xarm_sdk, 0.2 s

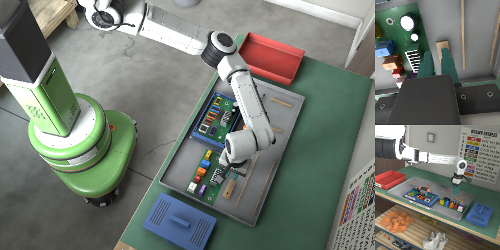R 800 -265 66, 0 0 -100, 98 -22 0, 16. Base. Camera 770 -751 1187, -13 49 -86, 97 24 -1
arm.set_servo_cartesian([800.3, -265.5, 66.1, 179.9, 0.1, 77.5])
arm.set_gripper_position(144)
base.move(0.0, 0.0, 0.0)

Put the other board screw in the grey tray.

arm.set_servo_cartesian([782.5, -225.7, 71.7, 180.1, 0.1, 77.5])
base.move(0.2, -0.2, 0.0)
